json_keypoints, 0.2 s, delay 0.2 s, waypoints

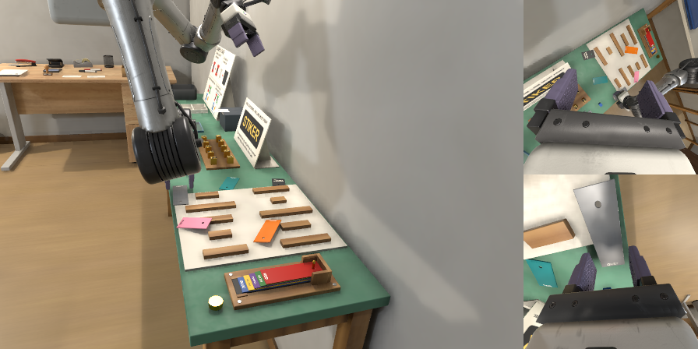R 147 -72 14, 0 0 -100, -100 6 0, 52. L 362 35 372, 29 -61 -74, -67 -68 30, 94. Base. Camera 84 -975 465, 29 86 -42, 95 -29 6
{"right": {"points": [147.0, -71.9, 134.3, 183.1, -74.4, 14.3, 111.2, -69.9, 14.2]}, "left": {"points": [327.2, 108.7, 460.3, 323.3, -3.3, 389.0, 399.8, 73.9, 354.6]}, "base": [0.0, 0.0, 0.000]}

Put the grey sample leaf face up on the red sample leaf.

{"right": {"points": [147.0, -72.2, 122.3, 183.2, -74.4, 2.4, 111.4, -69.9, 2.3]}, "left": {"points": [326.7, 108.4, 459.8, 323.7, -3.7, 388.5, 399.6, 74.2, 354.2]}, "base": [0.0, -0.2, 0.000]}
